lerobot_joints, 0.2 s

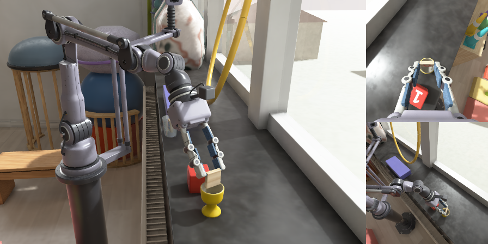R joints -2 3 99 -17 53 27, 544 -38 106, 61 -22 -77, -33 -94 1, 35. Camera 865 -520 452, -58 72 -40, 78 63 0
{"j1.pos": -2.0, "j2.pos": 2.9, "j3.pos": 98.9, "j4.pos": -17.3, "j5.pos": 53.3, "j6.pos": 27.0, "grip.pos": 33}

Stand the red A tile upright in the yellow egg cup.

{"j1.pos": -1.8, "j2.pos": 3.5, "j3.pos": 101.6, "j4.pos": -17.1, "j5.pos": 53.3, "j6.pos": 26.9, "grip.pos": 23}
